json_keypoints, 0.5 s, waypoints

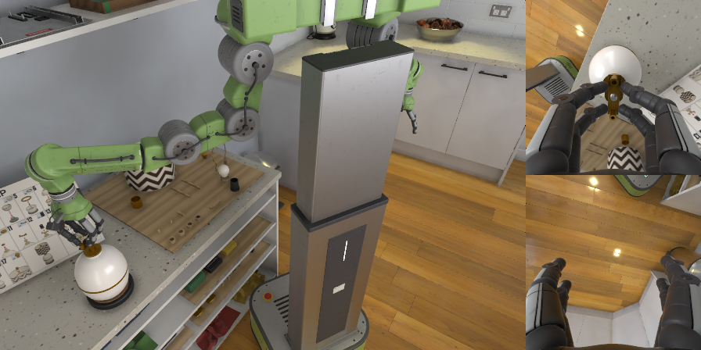R 232 -542 939, 0 0 -100, 71 71 0, 126, tips 18 -74 147, 18 74 147, -18 74 147, -18 -74 147. L 71 701 1007, 0 -3 -100, 53 85 -2, 16, tips 18 16 146, 18 -15 146, -18 -15 146, -18 16 146. Base. Camera -762 535 1734, 72 -32 -61, -42 -90 -3
{"right": {"points": [232.6, -542.0, 1059.0, 180.8, -593.3, 938.9, 284.1, -489.9, 939.1], "thumb": [18.4, -73.8, 146.7], "index": [18.4, 73.7, 146.7], "middle": [-18.4, 73.7, 146.7], "ring": [-18.4, -73.7, 146.7]}, "left": {"points": [71.0, 703.9, 1126.5, 80.2, 715.9, 1006.1, 61.4, 685.7, 1006.9], "thumb": [18.3, 16.3, 146.5], "index": [18.4, -15.2, 146.4], "middle": [-18.4, -15.1, 146.1], "ring": [-18.4, 15.5, 146.4]}, "base": [0.0, 0.0, 0.000]}

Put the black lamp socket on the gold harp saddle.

{"right": {"points": [232.5, -541.9, 1059.1, 180.7, -593.1, 939.0, 283.9, -489.8, 939.2], "index": [18.4, 73.6, 146.7], "middle": [-18.4, 73.6, 146.7], "ring": [-18.4, -73.6, 146.7]}, "left": {"points": [76.1, 701.0, 1141.2, 87.4, 716.4, 1021.0, 66.2, 681.8, 1021.4], "thumb": [18.3, 17.6, 146.9], "index": [18.4, -18.2, 146.4], "middle": [-18.4, -18.2, 146.1], "ring": [-18.4, 17.9, 146.8]}, "base": [0.0, -0.1, 0.000]}
